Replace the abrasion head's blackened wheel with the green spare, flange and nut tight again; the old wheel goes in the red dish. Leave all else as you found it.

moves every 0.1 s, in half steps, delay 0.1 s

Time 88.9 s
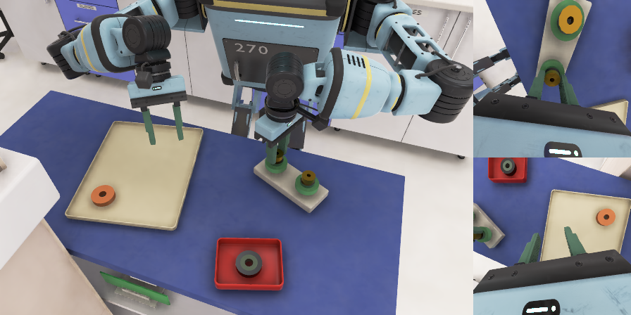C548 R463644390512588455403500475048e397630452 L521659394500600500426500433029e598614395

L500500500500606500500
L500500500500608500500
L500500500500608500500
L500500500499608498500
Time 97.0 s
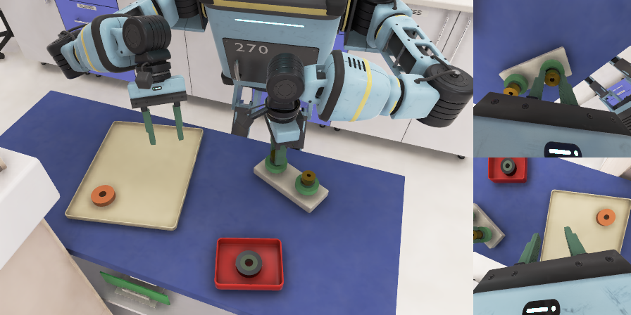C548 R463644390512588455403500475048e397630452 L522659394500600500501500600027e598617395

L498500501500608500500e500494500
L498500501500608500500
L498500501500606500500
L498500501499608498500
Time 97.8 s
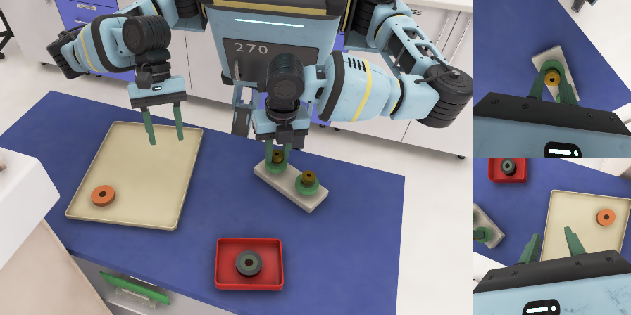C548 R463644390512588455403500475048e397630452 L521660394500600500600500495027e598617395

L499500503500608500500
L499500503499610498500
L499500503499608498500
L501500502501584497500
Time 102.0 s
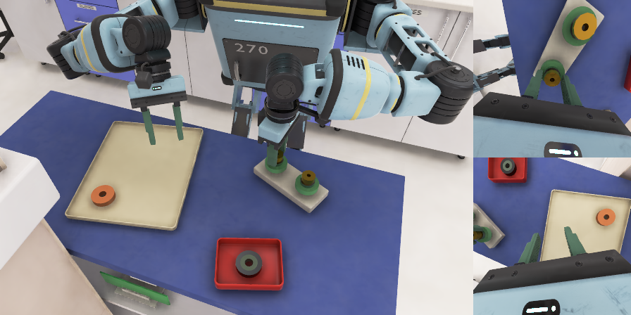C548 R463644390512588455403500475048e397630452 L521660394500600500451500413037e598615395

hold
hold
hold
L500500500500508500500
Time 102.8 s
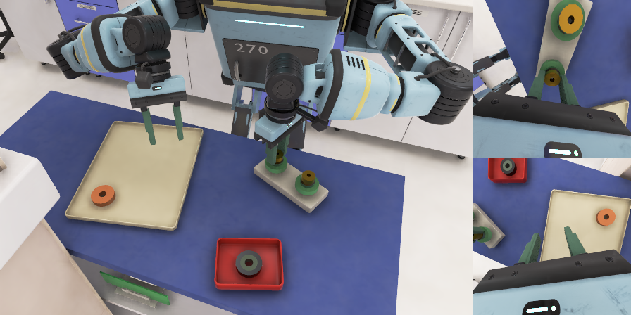C548 R463644390512588455403500475048e397630452 L521660394500600500426500433029e598615395

L500502500500610500500
L500502500500610500500e500496500
L500502500500610500500
L500502500500610500500
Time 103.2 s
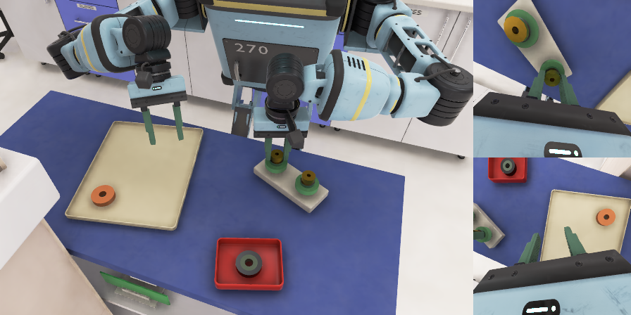C548 R463644390512588455403500475048e397630452 L521660394500600500401500510029e598615395

L500502500499610498500
L498502501499612498500
L498502501499612498500
L498502501500612500500
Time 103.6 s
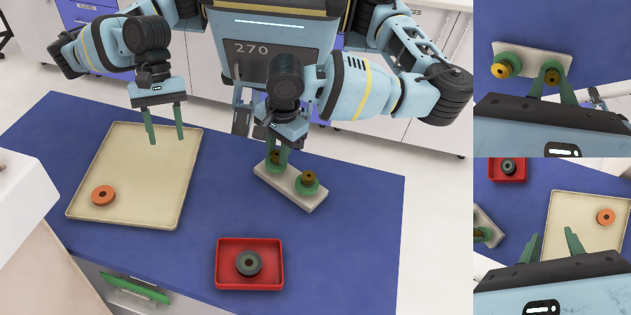C548 R463644390512588455403500475048e397630452 L522660394500600500440500580029e598616395

L498502501500610500500
L498502501500612500500
L498502501500612500500
L498502501499610498500e500496500
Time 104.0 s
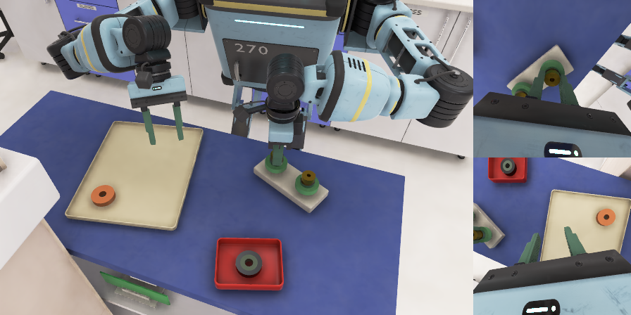C548 R463644390512588455403500475048e397630452 L522660394500600500519500598029e598617395

L498502501499612498500
L498502501500610500500
L499502503502612499500
L499504503502612499500
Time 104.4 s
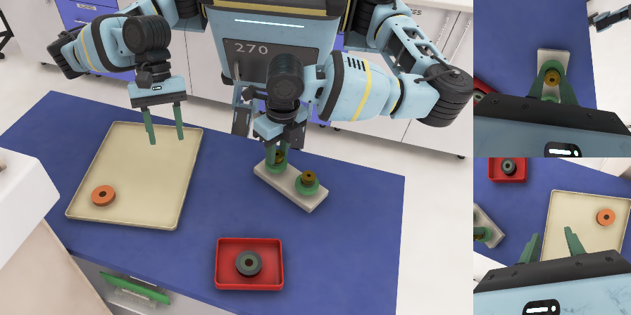C548 R463644390512588455403500475048e397630452 L521660394500600500585500553029e598617395

L499504503502610499500
L499504503501612497500
L499504503499612498500
L500502500500606500500
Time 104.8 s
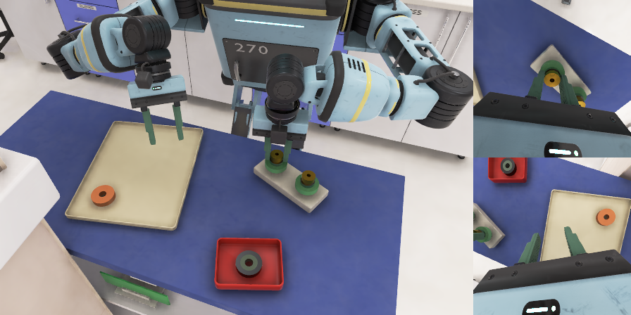C548 R463644390512588455403500475048e397630452 L521660394500600500597500474030e598618395

L497502499500566500500
L498502501499526498500
L500500500500488500500
hold
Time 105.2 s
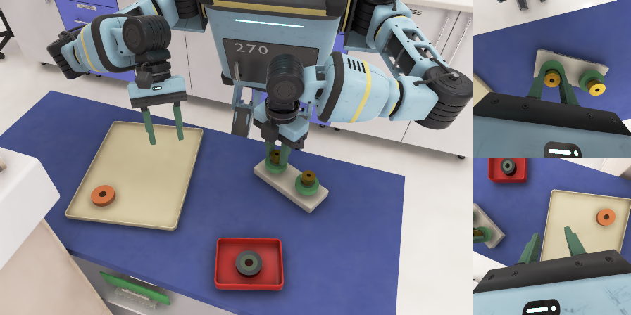C548 R463644390512588455403500475048e397630452 L521660394500600500572500431029e598618395

hold
hold
hold
L500500500500516500500
L500500500500532500500
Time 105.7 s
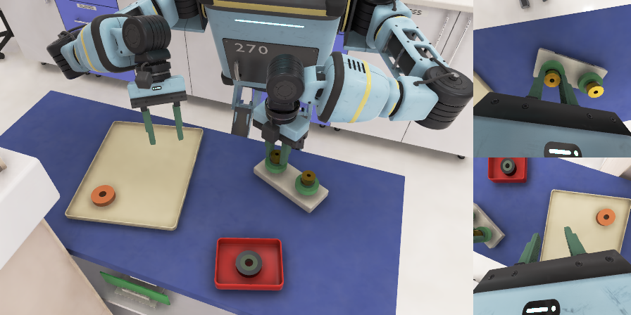C548 R463644390512588455403500475048e397630452 L521660394500600500576500435028e598618395

L500500500500542500500
L500500500499542498500
L500500500499528498500
L500500500500512500500
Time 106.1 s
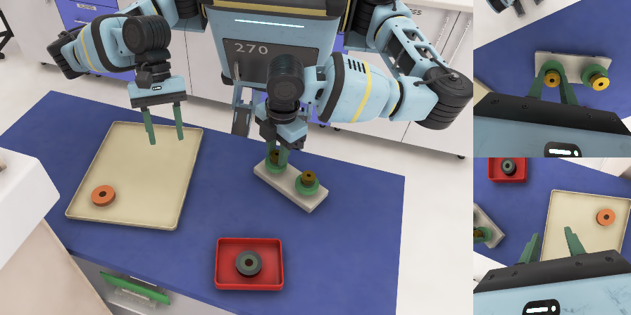C548 R463644390512588455403500475048e397630452 L521660394500600500556500417029e598618395

hold
hold
L500500500500502500531
hold
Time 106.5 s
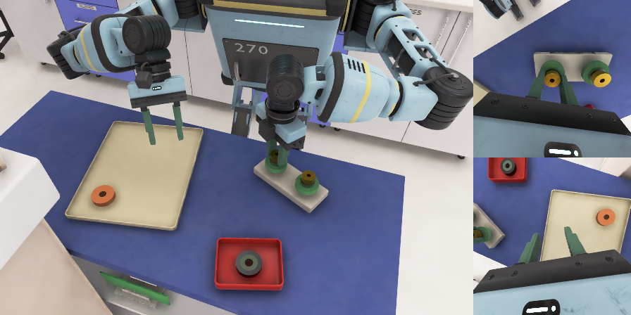C548 R463644390512588455403500475048e397630452 L521660394500600500554500416029e598618395

hold
hold
hold
hold
L500492500
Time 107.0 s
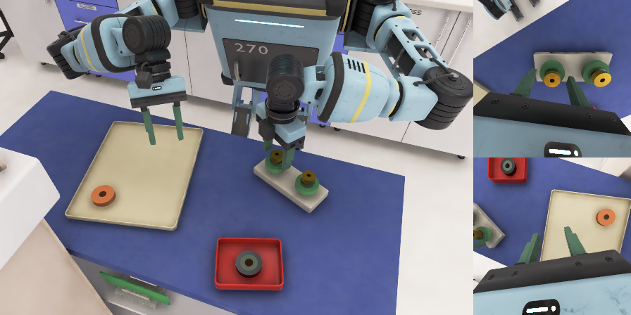C548 R463644390512588455403500475048e397630452 L521660394500600500554500416060e598618395

L500476500
L504454498500498500500e504462500
L513436494498496501500e517440504
L532438484491490504500e539446509
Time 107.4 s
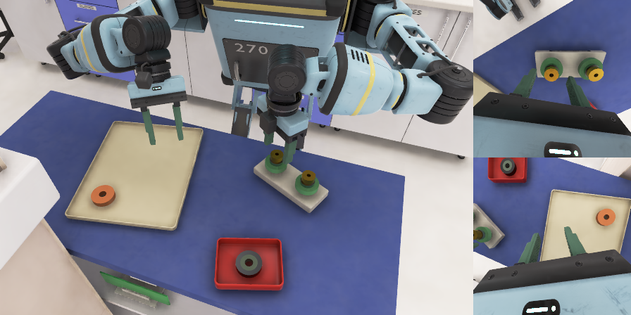C548 R463644390512588455403500475048e397630452 L522653394500600500554500416060e598614395

L557464471482484508500
L573484462474480511500
L581492456473476514500
L581496456473476514500
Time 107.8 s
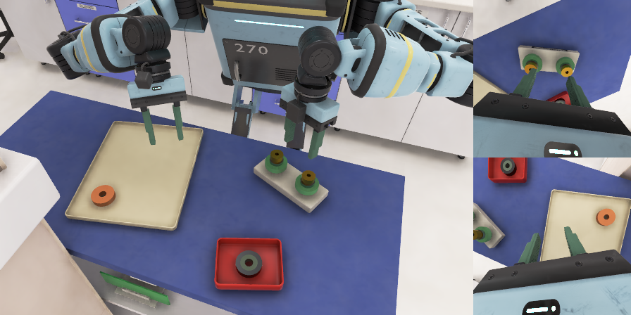C548 R463644390512588455403500475048e397630452 L537646386493598482567491426060e617608400

L582496458474478511500
L580494459474478511500
L577494461476478510500
L563496469480482509500
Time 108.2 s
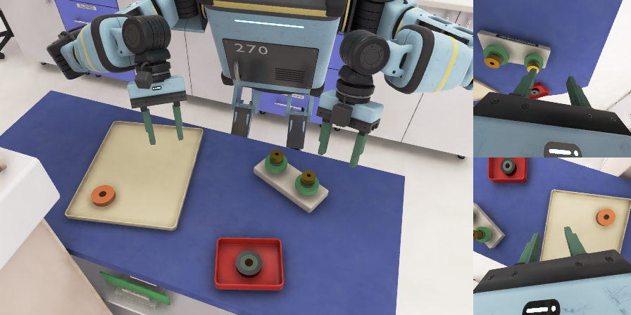C548 R463644390512588455403500475048e397630452 L553645378490593464578485439060e631610408

L545498479485488506500e541498535
L527498486491492504500e525496522
L510498493
L504502498
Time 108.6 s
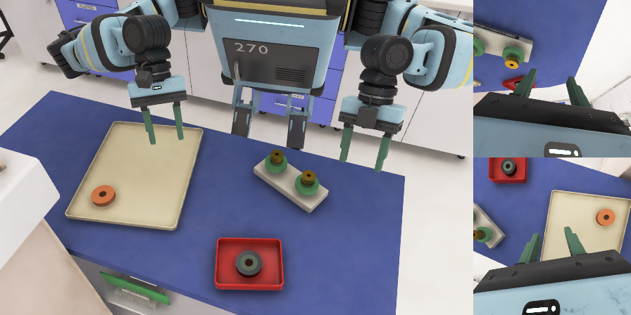C548 R463644390512588454403500475048e397630452 L561644374489588454584483448060e641611415

hold
hold
hold
hold
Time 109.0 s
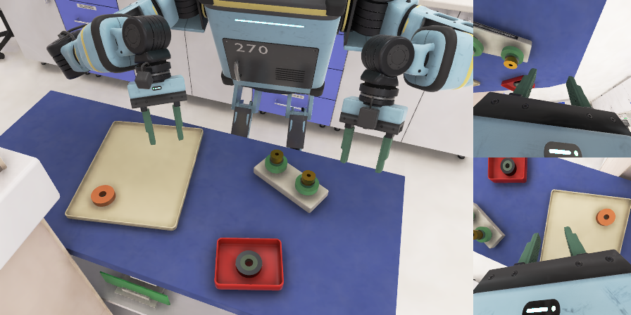C548 R463644390512588455403500475048e397630452 L561644374489588454584483448060e642611416

hold
hold
hold
hold
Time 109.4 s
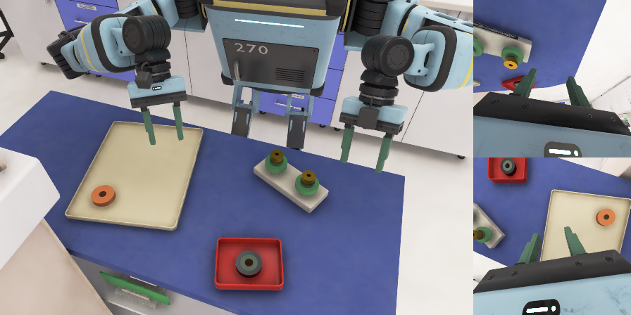C548 R463644390512588455403500475048e397630452 L561644374489588454584483448060e642611416

done
